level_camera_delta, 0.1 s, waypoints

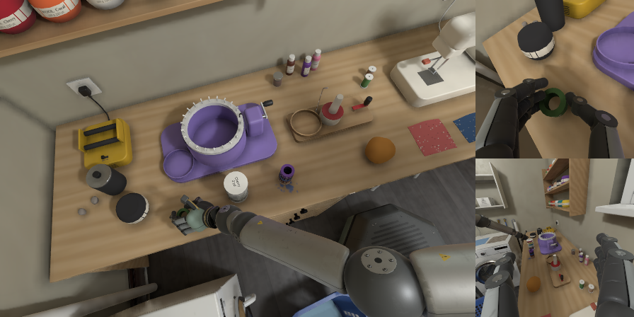R 712 371 521, -100 7 3, 3 1 100, 126, tips 0 -75 145, 23 74 147, 0 74 147, -23 74 147. L -239 774 134, -74 64 20, 46 28 85, 30, tips 0 25 144, 23 -19 145, 0 -23 146, -23 -28 147. Camera 834, -7 92 39, 100 7 0

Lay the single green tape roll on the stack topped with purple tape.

R500500500500500500500 L503457500501500500486t500491497i500500500m500504499r500510497
